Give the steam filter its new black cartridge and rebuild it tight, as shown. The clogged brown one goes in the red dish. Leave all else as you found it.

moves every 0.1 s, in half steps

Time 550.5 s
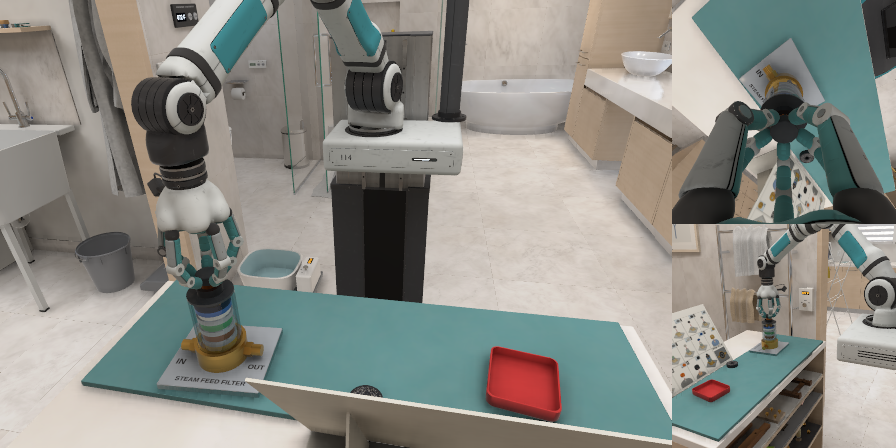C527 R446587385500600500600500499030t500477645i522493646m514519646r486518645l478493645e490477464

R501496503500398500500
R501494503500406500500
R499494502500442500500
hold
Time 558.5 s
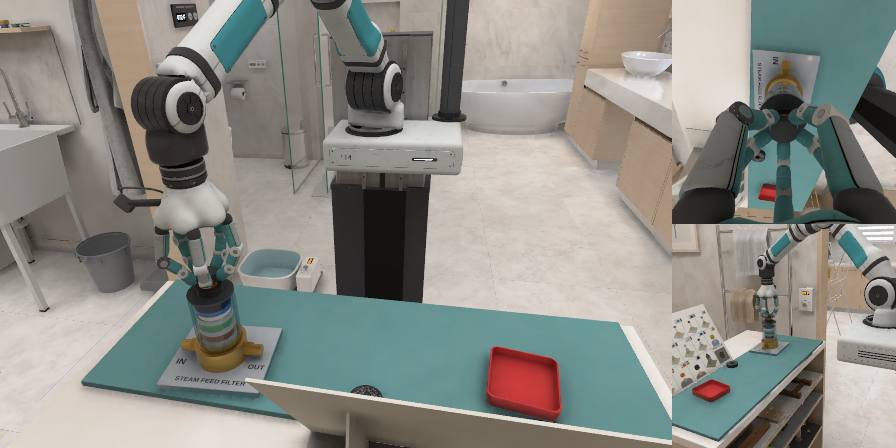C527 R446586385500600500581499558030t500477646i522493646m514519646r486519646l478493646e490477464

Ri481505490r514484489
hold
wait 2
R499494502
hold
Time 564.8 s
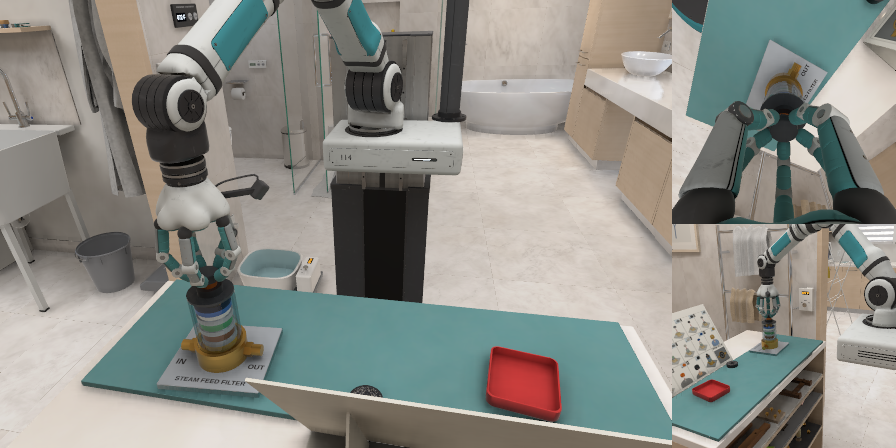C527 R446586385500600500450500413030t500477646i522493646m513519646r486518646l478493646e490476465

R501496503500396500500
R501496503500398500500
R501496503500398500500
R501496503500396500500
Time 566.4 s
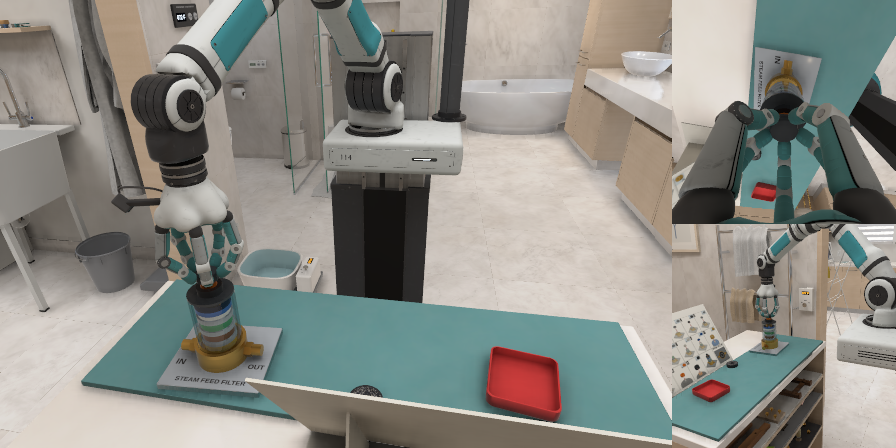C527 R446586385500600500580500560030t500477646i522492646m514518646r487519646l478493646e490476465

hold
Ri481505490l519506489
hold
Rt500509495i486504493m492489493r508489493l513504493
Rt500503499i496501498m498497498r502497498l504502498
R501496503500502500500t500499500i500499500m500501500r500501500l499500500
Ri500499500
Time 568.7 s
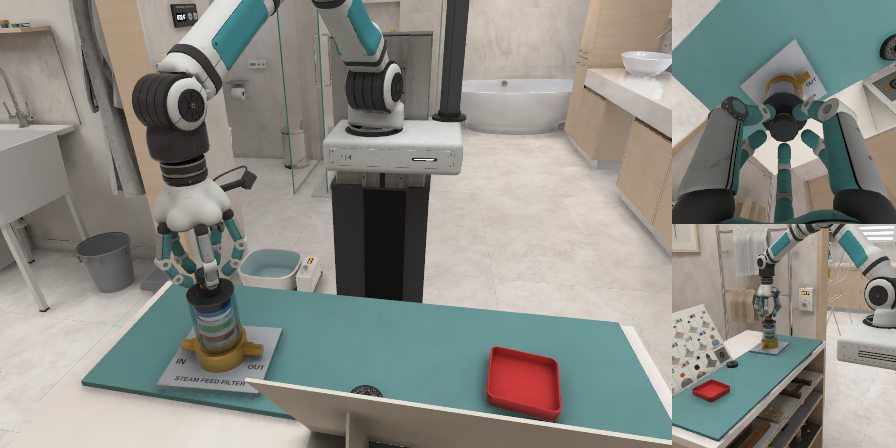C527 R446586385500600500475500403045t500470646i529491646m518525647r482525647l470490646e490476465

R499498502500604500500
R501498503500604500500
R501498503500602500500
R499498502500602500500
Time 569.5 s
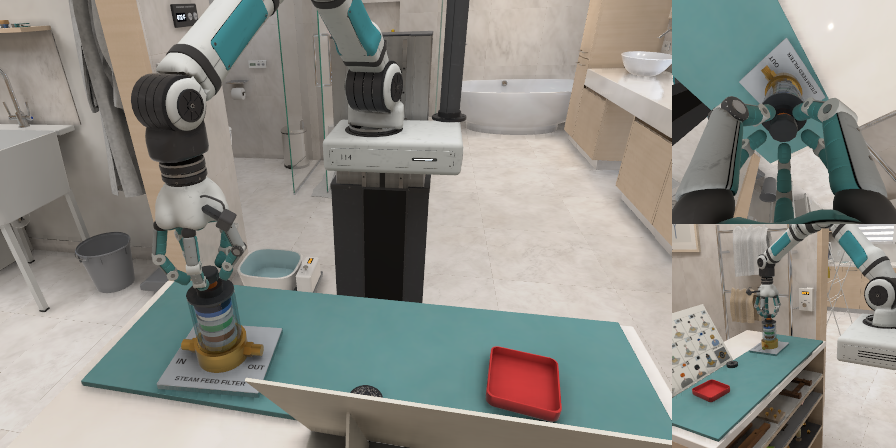C527 R446586385500600500404500527045t500470646i529491646m518525647r482525647l470490646e490476465

R501498503500602500500
R499498502500602500500
R501498503500604500500
R501498503500598500500
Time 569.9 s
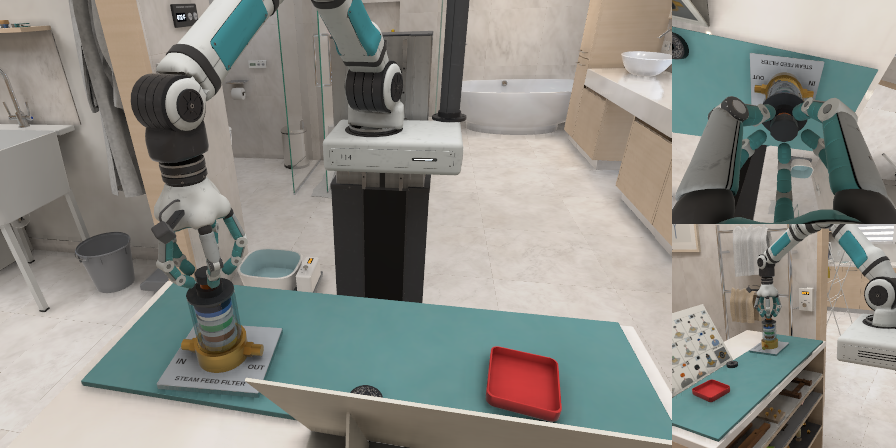C527 R446586385500600500451500587045t500470646i529491646m518525647r482525647l470490646e490476465

R499498502500562500500
R499498502500522500500
hold
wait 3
R499500502
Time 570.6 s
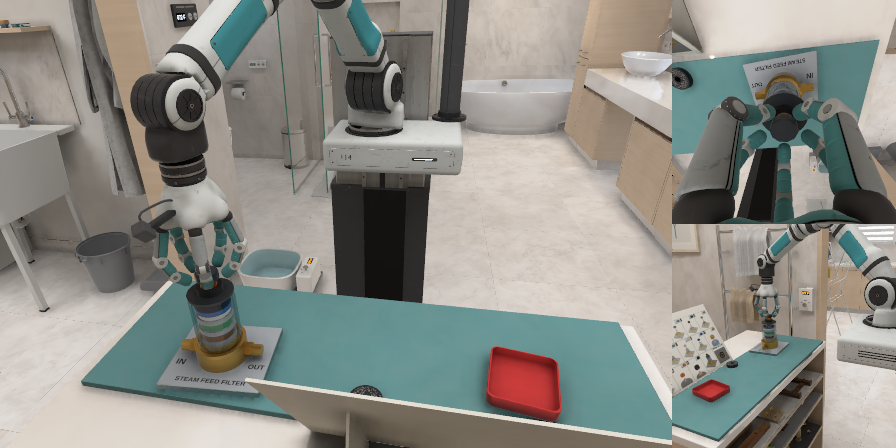C527 R446586385500600500468500595045t500470646i529491646m518525647r482525647l470490646e490476465

hold
hold
hold
Rt500502500i498500500m497497499r501497500l502501500
Rt500506500i495501500m496496499r504494500l506502500
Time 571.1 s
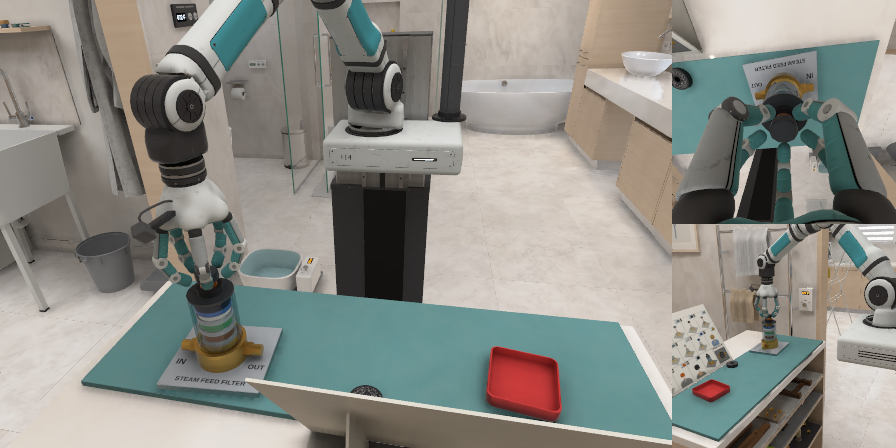C527 R446586385500600500468500595043t500471646i528491646m517523647r482524647l471491646e490477464

R501498503500498500500t500504500i492503500m497496500r503496500l509503500
Rt500504500i496501500m498496500r503496500l504502500
R499498502500498500500t500504500i496501500m498496500r503496500l505502500
R499498502500490500500i501500500m497496500l501500500
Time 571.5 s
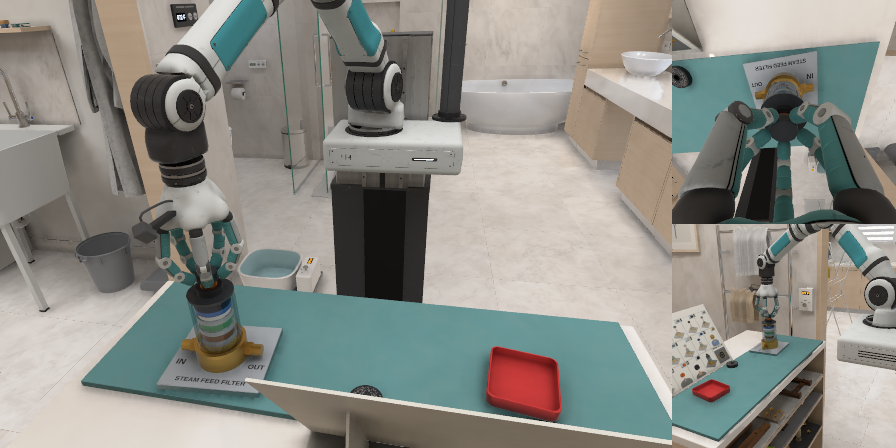C527 R446586385500600500466500594033t500476647i524492647m515520647r485520647l476492647e490477464

R499498502500454500500t500502499i495502498m497496498r503496498l505502498
R499498502500416500500t500507496i487504494m493490494r508490493l513505493
R499500502500400500500t500513492i480506489m489484488r513484488l520507488
R501498503498398499500t500514492i480506489m489483488r513484488l521508488
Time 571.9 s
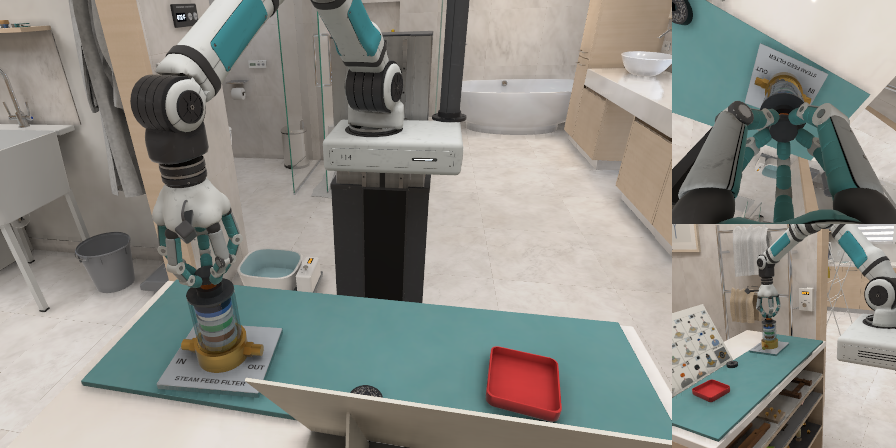C527 R446586385500600501417500556030t500477645i522493646m513519646r486518646l478492646e490477464

R501498503498398499500t500513493m489484489
R501496503500396500500r512484489l520507489
R499496502500396500500
R499498502500398500500m490484490
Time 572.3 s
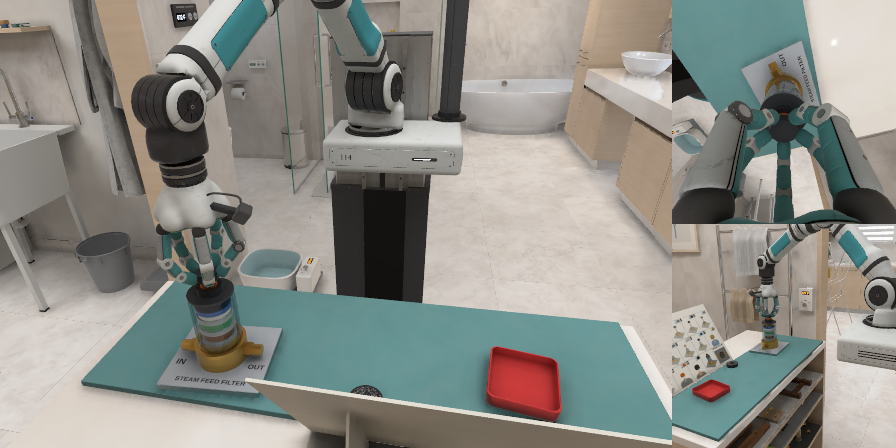C527 R446586385500600500402500480030t500477645i522493646m513519646r486518646l478492646e490476465

R501496503500398500500
R501496503500396500500
R501498503500396500500
R499498502500398500500
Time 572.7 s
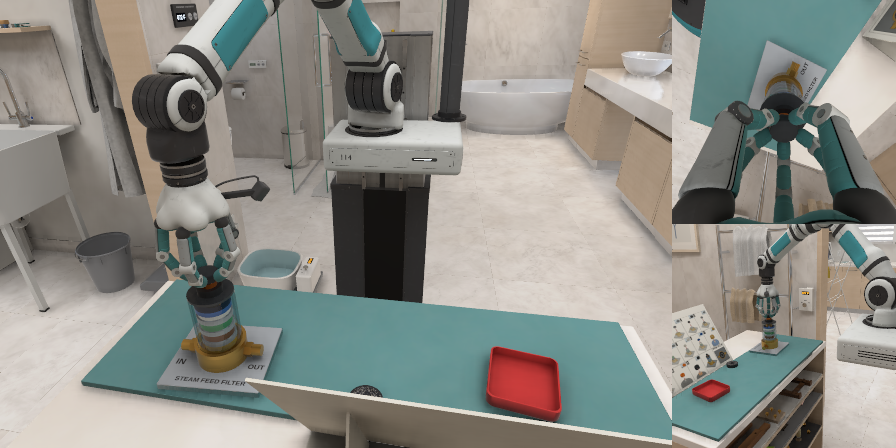C527 R446586385500600500446500416030t500477645i522493646m513518646r486518646l478493646e490476465

R499496502500398500500
R499496502500396500500
R499498502500396500500
R499498502500396500500
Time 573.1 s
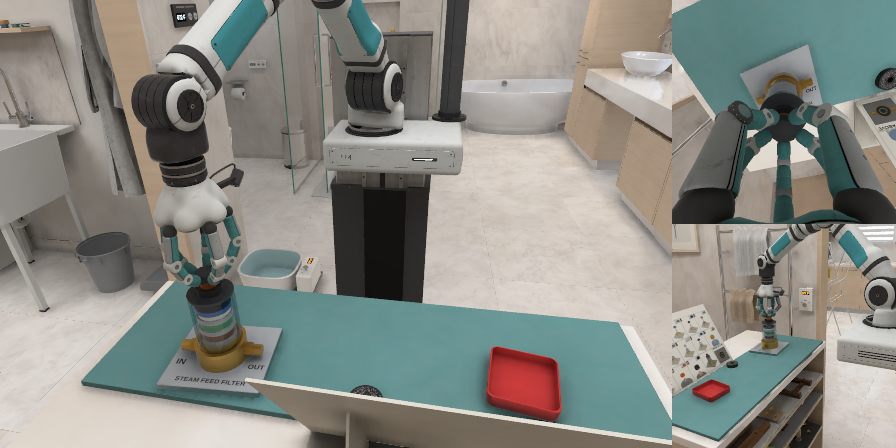C527 R446586385500600500522500402030t500477645i522493646m513518646r487518646l478493646e490476465

R499496502500398500500
R499496502500398500500
R499498502500396500500
R499498502500396500500
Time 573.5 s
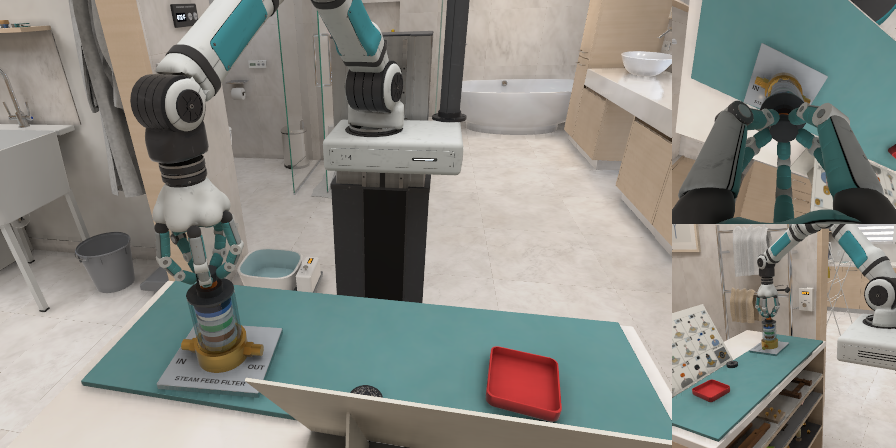C527 R446586385500600500585500447030t500477645i522493646m513518646r487518646l478493646e490476465

R499496502500398500500i480505489l519508489
R499496502500398500500
R499498502497396501500
R499498502497396501500
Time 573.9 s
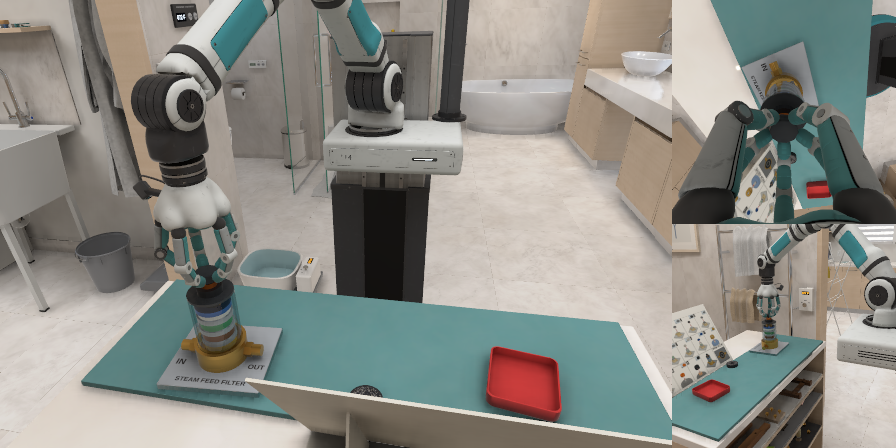C527 R446586385500600500597500524030t500477645i522493646m514518646r487518646l478493646e490476465

R499496502500400500500
R499496502500432500500
R499498502500474500500
hold
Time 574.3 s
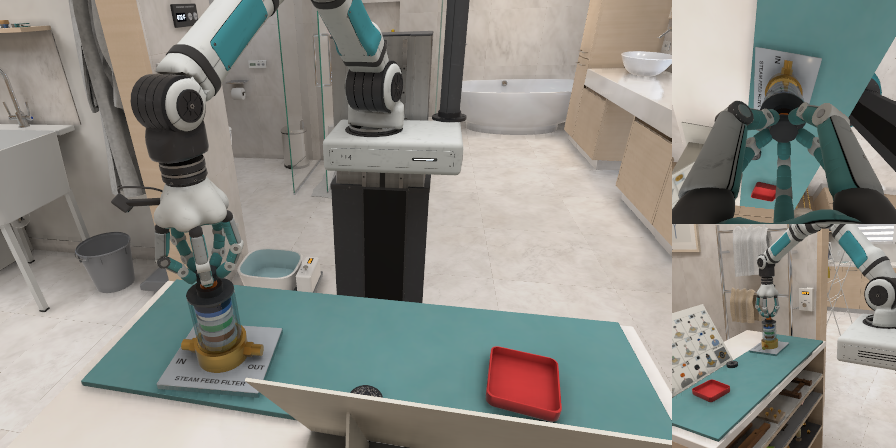C527 R446586385500600500580500560030t500477645i522493646m514518646r487518646l478493646e490476465

hold
Rt500508497i488503494m494490495r507490494l512504494
R499496502500502500500t500501499i498501499m499498499r501498499l502501499
Rt500499500i501500500m500501500r500501500l499500500
R499498502500502500500
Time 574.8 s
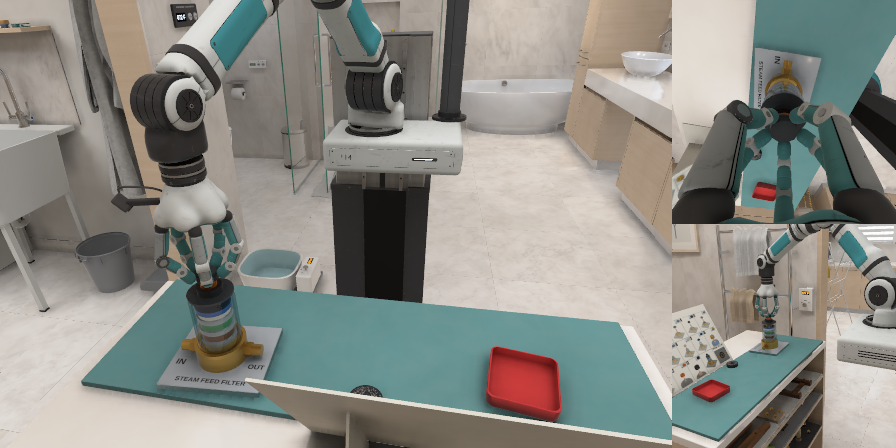C527 R446585385500600501580499559033t500475646i524492646m515520646r486520646l476493646e490477464

Rt500499500m500500499r500500499
R501498503498510499500i500499500l499500500
R501498503498546499500t500496500i504498500m502503500r498502500l496499500
R499498502500584500500m502503500r497503500l496498500
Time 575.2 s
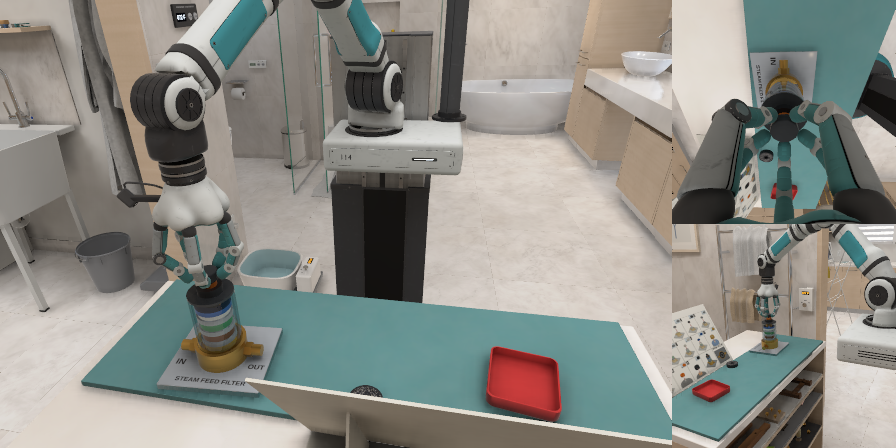C527 R446585385501600500593500537037t500473646i525491646m516522646r485521646l474492646e490476465

R499498502502600501500t500498500
R501500503500602500500t500499500i502500500m502502500r498503500l498499500
R501498503500602500500t500499500i502500500l498499500
R501498504500604500500t500498500
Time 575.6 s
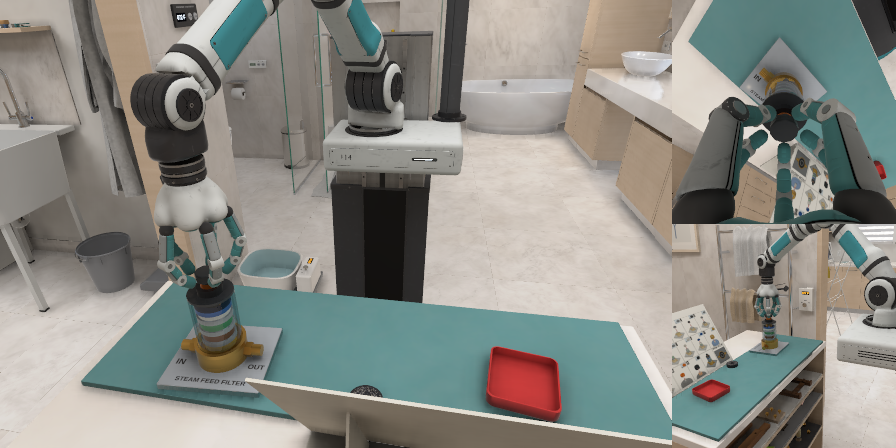C527 R446585385500600500592500460043t500471646i528491646m518524646r482524646l471491646e490476465

R499498502500604500500
R499498502500602500500
R499498502500602500500t500499500m500501500
R501498503500604500500t500500501
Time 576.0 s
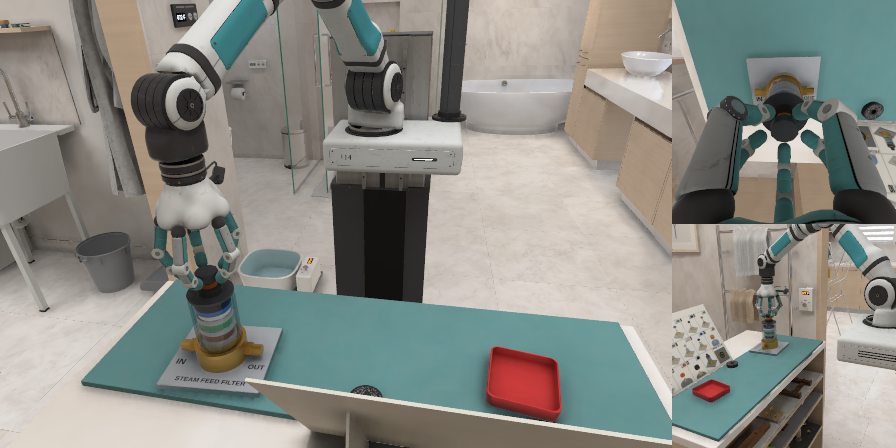C527 R445585385500600500536500407045t500469646i529490646m518525646r482525646l471490646e490476465

R501498503500604500500
R501498503500602500500
R499498502500602500500
R499498502500602500500m500500501
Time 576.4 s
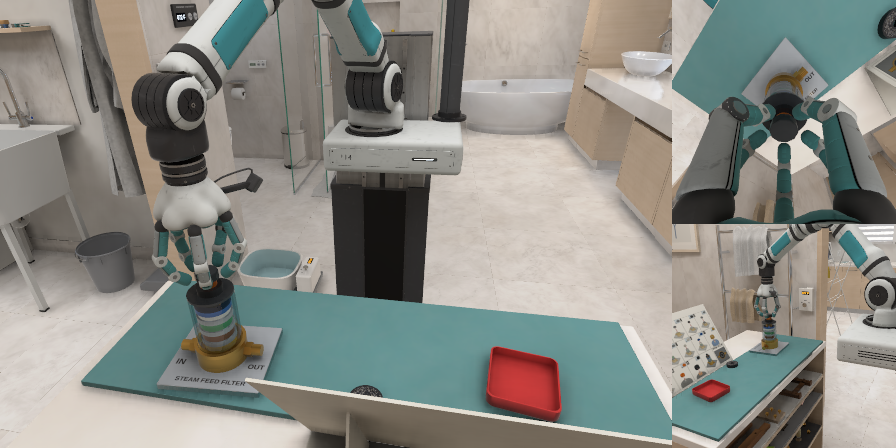C527 R446585385500600500458500409045t500469647i529490646m518525646r482525646l471490646e490476465

R499500502500602500500
R501500503500604500500
R501498503500604500500
R499496502500602500500
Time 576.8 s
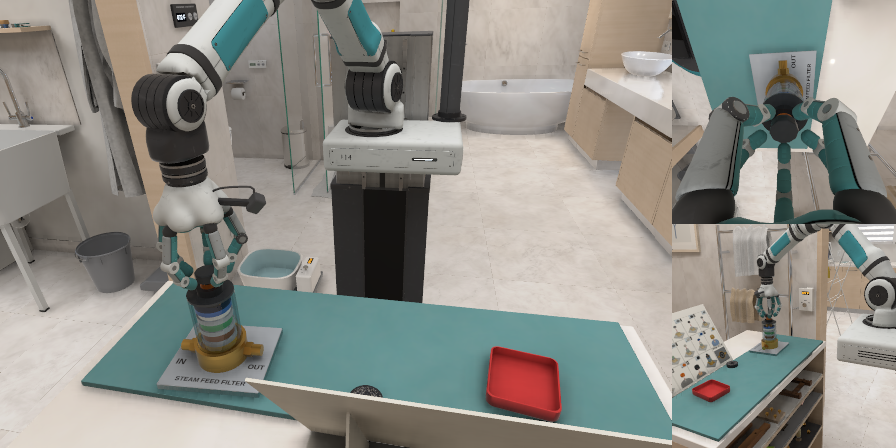C527 R446585385500600501406500466045t500470647i529490646m518525647r482525646l471490646e490476465

R499498502500602500500
R499498502498604499500
R499498502497604501500
R501498504500602500500
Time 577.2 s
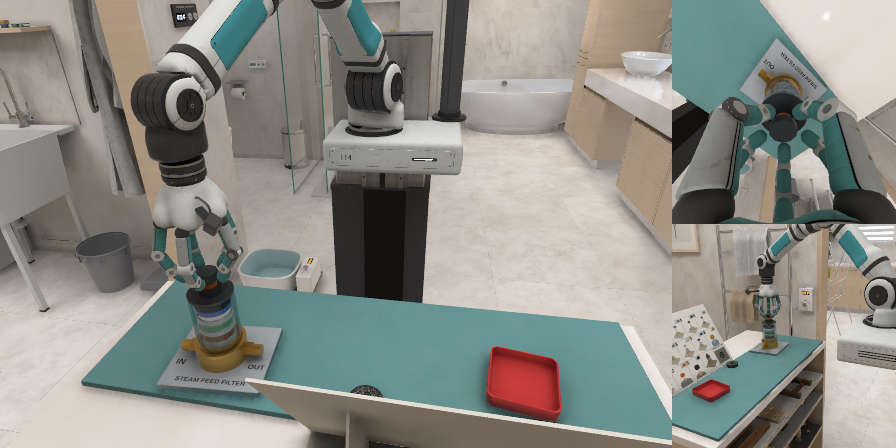C527 R445585385500600500410500544045t500470647i529490646m518525647r482525646l471490646e490476465

R501498503500602500500
R499498502500602500500
R501498503500600500500
R501498503500568500500
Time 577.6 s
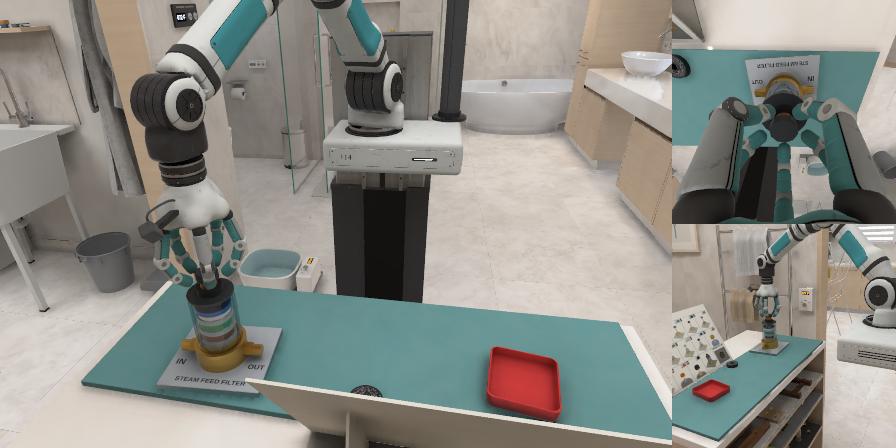C527 R446585385500600500464500593045t500470647i529490646m518525647r482525646l471490646e490476465

R499498502500526500500
hold
hold
Rt500501500m499498500
R501498503500498500500t500505500i497501501m497496500r502497501l504501501
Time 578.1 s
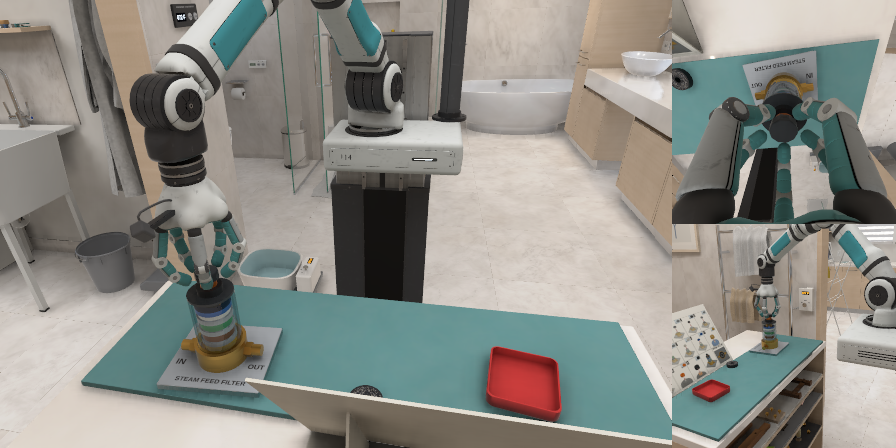C527 R445585385500600500469500595044t500470647i529490646m518524647r482525646l471490646e490476465

R501498503500496500500t500505500i493502501m497495500r504494501l507502501
Rt500505500i496502500m497495500r503496500l505502500
Rt500505499i494502499m496495499r503495499l506502499
R499498502500490500500t500503499i496502498m498497498r502497498l504502498
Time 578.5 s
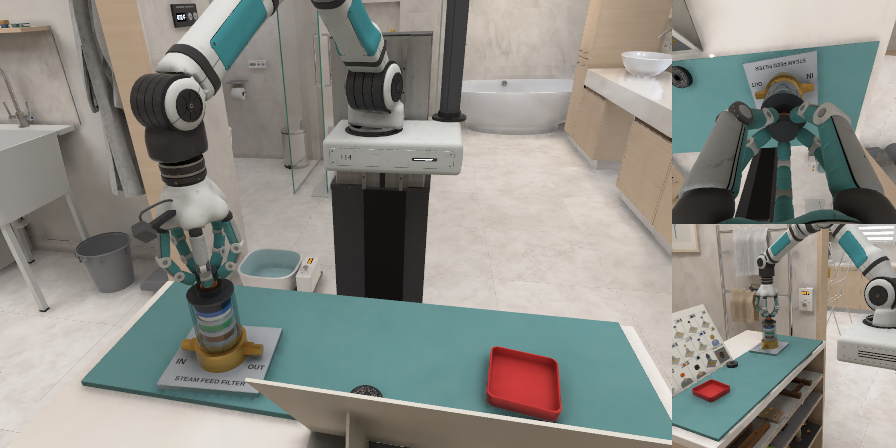C527 R446585385500600500466500594033t500476647i524492647m514520647r485520647l477492647e490476465

R499498502500454500500t500507497i489504495m493491495r507490495l512504495
R501498503500416500500t500513493i482505490m489485490r512485490l518506490
R501498503500400500500t500515492i480506489m488482489r513483489l521507488
R499496502498398499500i480505489
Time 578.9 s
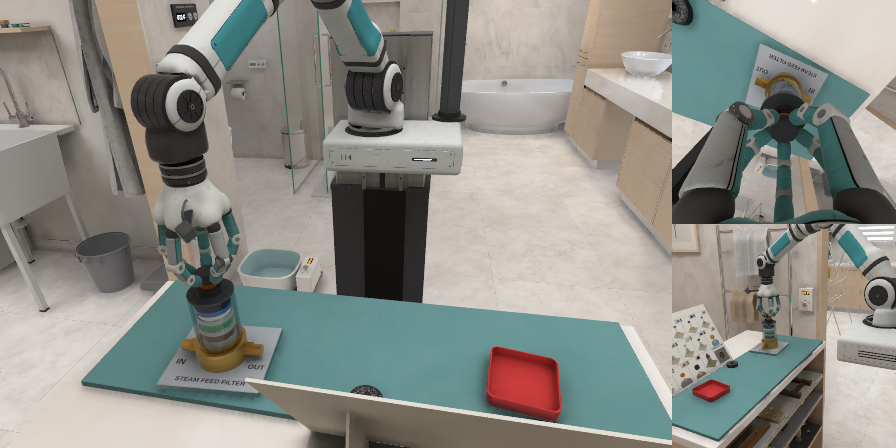C527 R446586385500600501417500556030t500477646i522494646m513519646r487519646l478492646e490477464

R499496502498398499500m489483489
R499496502500396500500
R501496503500396500500
R501496503500396500500
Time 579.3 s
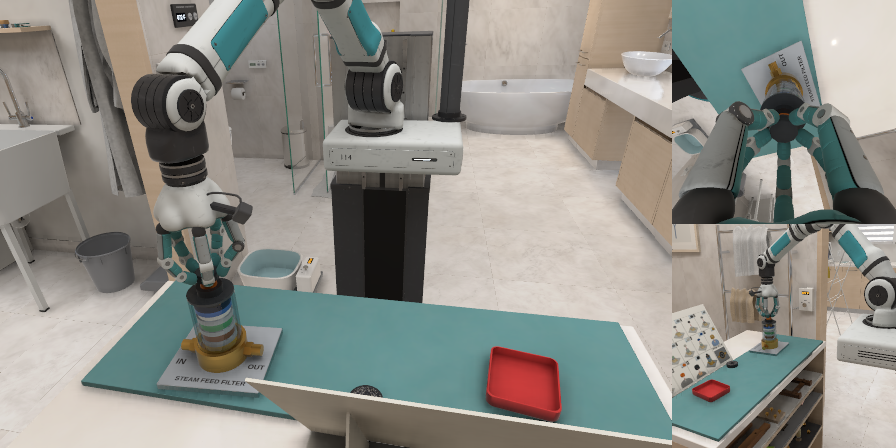C527 R446586385500600500402500480030t500477646i522494646m513519646r487518646l478492646e490476465

R499496502500398500500
R499496502500398500500
R501496503500396500500
R501496503500396500500i480504490l519508489
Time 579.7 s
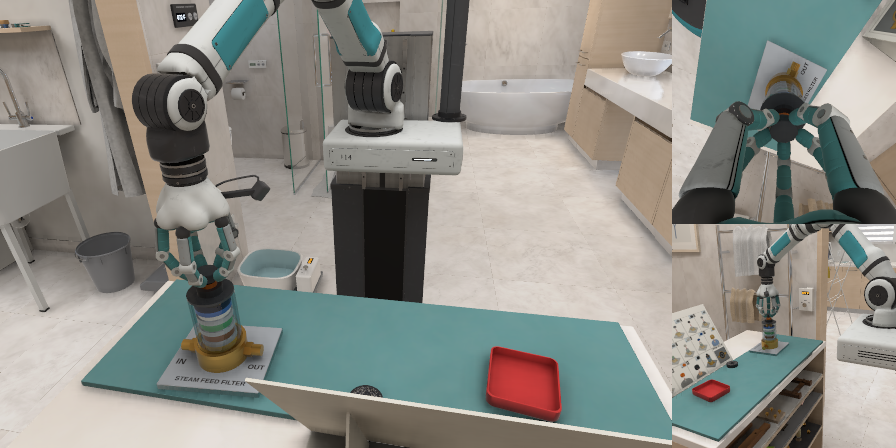C527 R446586385500600500446500416030t500477646i522493646m513519646r487518646l478492646e490476465

R499496502500398500500
R499496502500398500500
R499496502500396500500
R499496502500396500500
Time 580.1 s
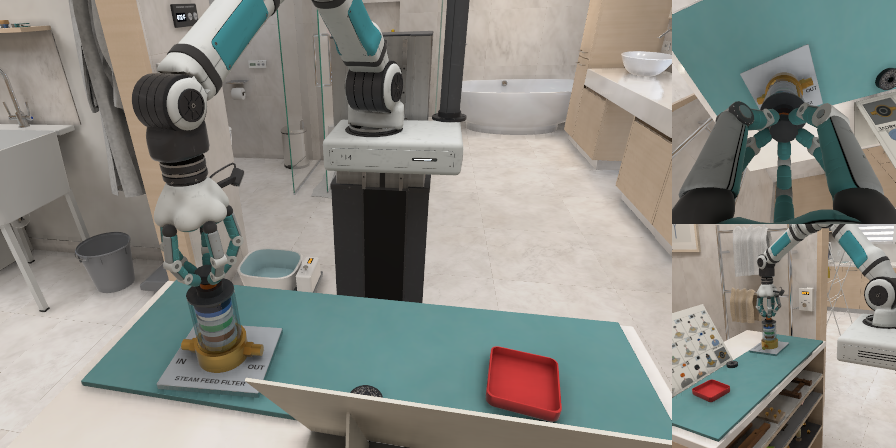C527 R446585385500600500522500402030t500477646i522493646m513518646r487519646l478493646e490476465

R499496502500398500500
R499496502500398500500
R499496502500396500500
R499496502500396500500
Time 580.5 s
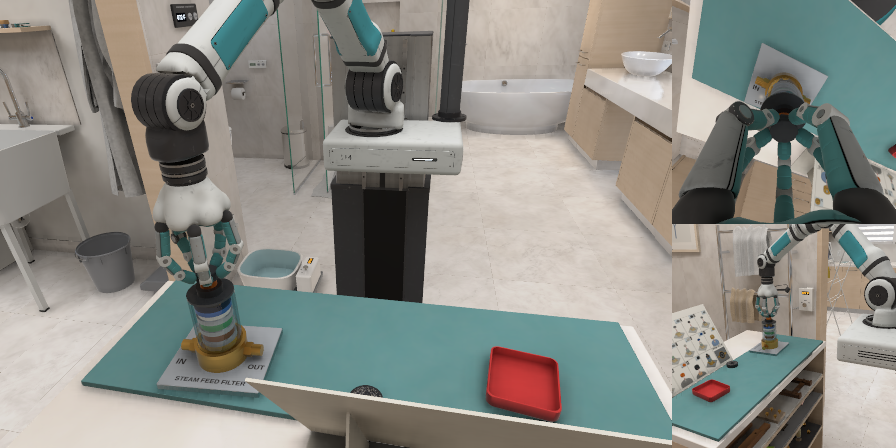C527 R446585385500600500585500447030t500477646i522493646m513518646r487519646l478493646e490476465

R499496502500396500500
R499494502500398500500
R499494502500398500500
R499494502500396500500
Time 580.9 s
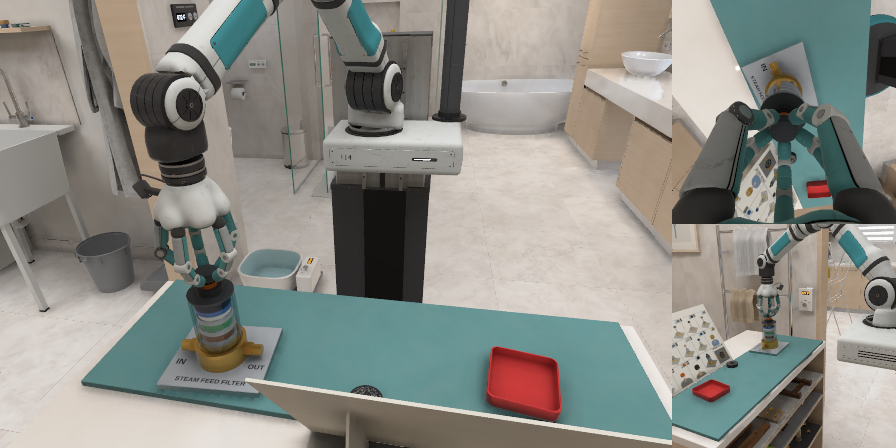C527 R446585385500600500597500524030t500477646i522493646m514518646r487519646l478493646e490476465

R499492502500400500500
R501496503498432499500
R501500503498474499500
hold
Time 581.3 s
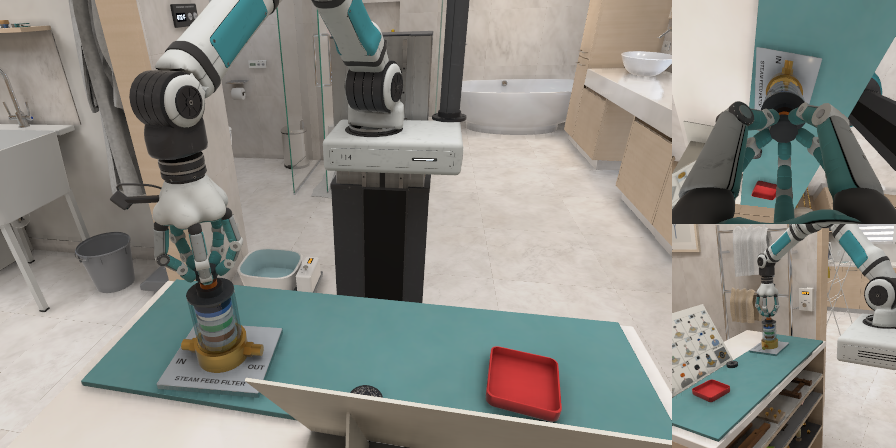C527 R446585385500600500580500560030t500477646i522493646m514518646r487519646l478493646e490476465

hold
R501484503
R503470503
R518468504500504500500
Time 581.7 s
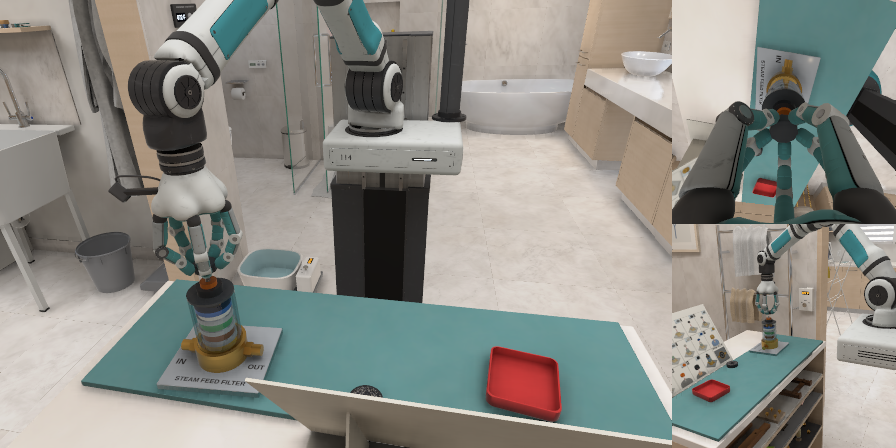C527 R446581385500600500580500560030t500477646i522493646m514518646r487519646l478493646e491475466

R538478507500512500500i480505489r510483490l520506489
R562502509500530500500
R581526510500546500500
R585544511500554500500
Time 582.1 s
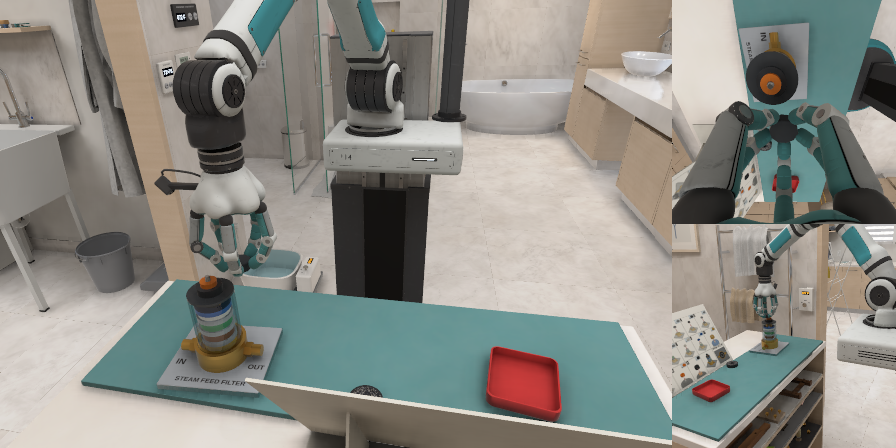C527 R461584387500600500593500536030t500477646i522493646m513518646r487519646l478493646e497471468

R581554512500556500500
R575562510500556500500
R569570510501554498500
R561576509501554498500
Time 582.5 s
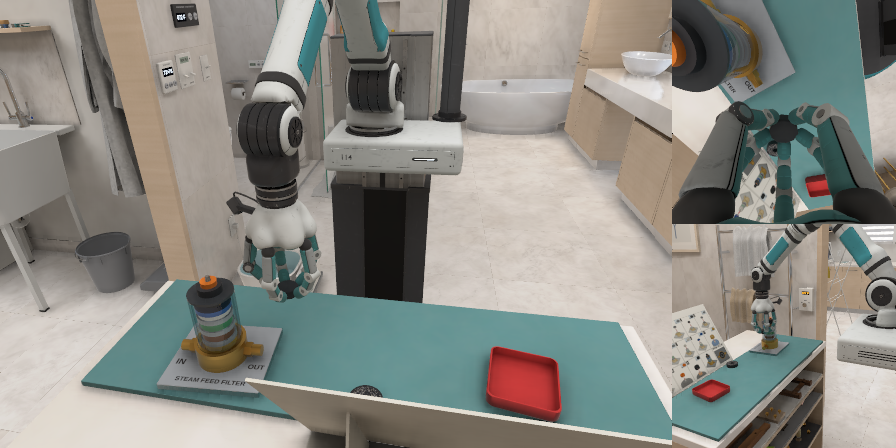C527 R477599389500600500600500495030t500477646i522493646m513518646r487519646l478493646e502472466

R552580508500556500500
R542586508498556499500
R531590507498552499500
R520582505500538500500
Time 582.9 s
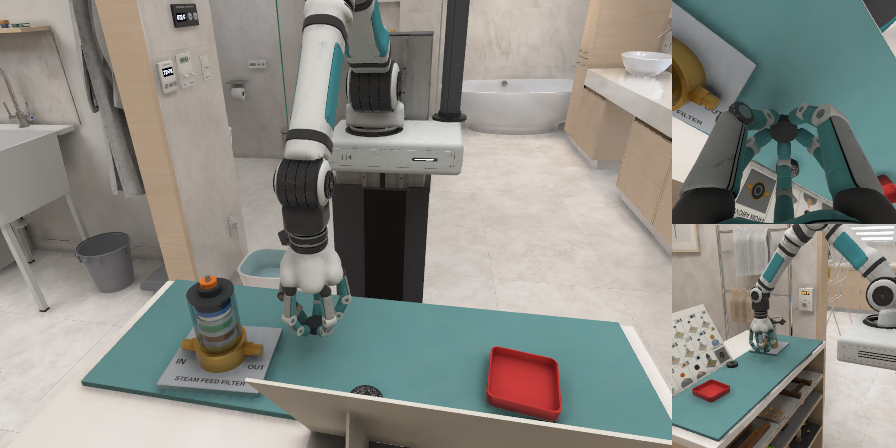C527 R486618390500600500590500456030t500477646i522493646m513518646r487519646l478493646e503478457

R508568503500522500500
R501546503
R499526504
R499510504498500499500
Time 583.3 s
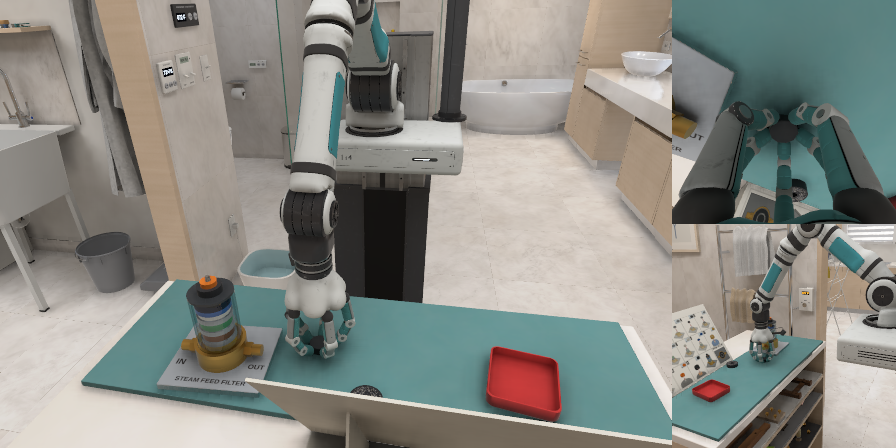C527 R487628390500600500587500450030t500477646i522493646m513518646r487519646l478493646e502484451

hold
hold
Rt500507497i490503495m495491496r505491496l511503495
R499498502500502500500t500499500i499500500m500499500r500499500l501500500
Ri501500500m500501500r500501500l499500500
